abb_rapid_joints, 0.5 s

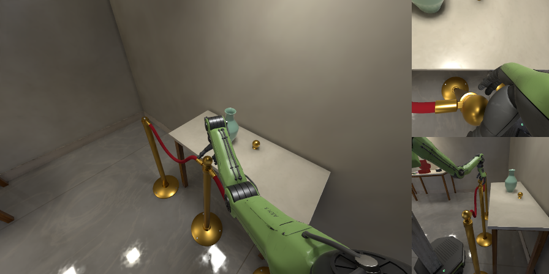R joints 41 4 70 -112 92, 607 -177 949, 4 56 -83, -6 -82 -56, 85, tips 15 -3 124, 24 98 126, 6 96 125, -10 41 61. Torso joints 785. Base. Camera 130 -24 1547, 71 -21 -67, -28 -96 0
MoveAbsJ [41.2,3.6,70.3,-111.7,92.1], vmax, fine, tool0;
g_MoveTo 85.4;
Set_thumb [15.3,-3.4,124.5];
Set_index [24.2,97.7,125.7];
Set_middle [6.0,96.3,125.2];
Set_ring [-9.9,41.4,61.0];
Set_torso [784.5];
Set_base [0.0,0.0,0.0];

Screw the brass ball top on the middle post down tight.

MoveAbsJ [50.2,2.9,53.9,-104.0,26.4], vmax, fine, tool0;
g_MoveTo 95.9;
Set_thumb [15.3,-9.1,123.6];
Set_index [24.1,102.0,125.2];
Set_middle [6.0,101.8,124.9];
Set_ring [-9.9,40.5,66.0];
